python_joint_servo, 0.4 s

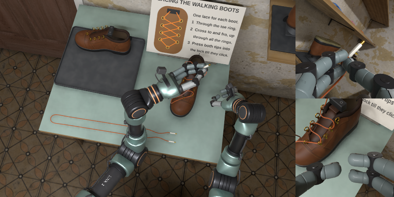R joints 61 -2 81 24 -108 59, 700 -123 963, 49 42 -76, 71 -70 7, 8, tips 0 -13 129, 12 12 130, -12 12 130. L joints 66 -18 104 32 -76 106, 614 -12 1280, 69 -71 16, -69 -57 45, 0, tips 0 5 147, 12 -4 148, -12 -5 148. Torso joints 490. Base. Camera 150 20 2144, 35 11 -93, 31 -95 1
right.servo_j([1.073, -0.041, 1.414, 0.420, -1.877, 1.036])
right.gripper.move(0.008)
right.move_thumb(0.000, -0.013, 0.129)
right.move_index(0.012, 0.012, 0.130)
right.move_middle(-0.012, 0.012, 0.130)
left.servo_j([1.148, -0.306, 1.811, 0.552, -1.329, 1.848])
left.gripper.move(0.000)
left.move_thumb(0.000, 0.005, 0.147)
left.move_index(0.012, -0.004, 0.148)
left.move_middle(-0.012, -0.005, 0.148)
torso.move(0.490)
base.move(0.000, 0.000, 0.000)

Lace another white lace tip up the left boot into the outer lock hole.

right.servo_j([1.073, -0.041, 1.413, 0.421, -1.877, 1.036])
left.servo_j([1.213, -0.310, 1.781, 0.529, -1.323, 1.893])
left.move_thumb(0.000, -0.003, 0.144)
left.move_index(0.012, 0.002, 0.145)
left.move_middle(-0.012, -0.001, 0.146)
